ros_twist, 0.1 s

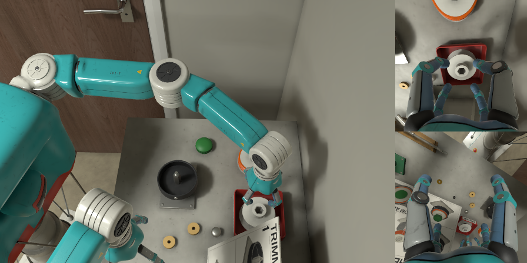R 418 -27 1031, 0 0 -100, 0 100 0, 126, tips 0 -73 123, 72 0 123, 0 72 123, -72 0 123. L 629 257 893, 0 1 -100, 51 86 1, 60, tips 0 37 123, 36 0 123, 0 -37 123, -36 0 123. Camera 657 -174 1830, -22 49 -84, 93 36 -4

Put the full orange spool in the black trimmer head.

right_twist: {linear: {x: 0.000, y: 0.000, z: 0.000}, angular: {x: 0.00, y: 0.00, z: 0.00}}
right_gripper: {position: 0.126}
right_thumb: {thumb_x: 0.000, thumb_y: 0.000, thumb_z: 0.000}
right_index: {index_x: 0.000, index_y: 0.000, index_z: 0.000}
right_middle: {middle_x: 0.000, middle_y: 0.000, middle_z: 0.000}
right_ring: {ring_x: 0.000, ring_y: 0.000, ring_z: 0.000}
left_twist: {linear: {x: -0.085, y: 0.220, z: 0.022}, angular: {x: 0.00, y: 0.00, z: 0.00}}
left_gripper: {position: 0.064}
left_thumb: {thumb_x: 0.000, thumb_y: 0.000, thumb_z: 0.000}
left_index: {index_x: 0.000, index_y: 0.000, index_z: 0.000}
left_middle: {middle_x: 0.000, middle_y: 0.000, middle_z: 0.000}
left_ring: {ring_x: 0.000, ring_y: 0.000, ring_z: 0.000}
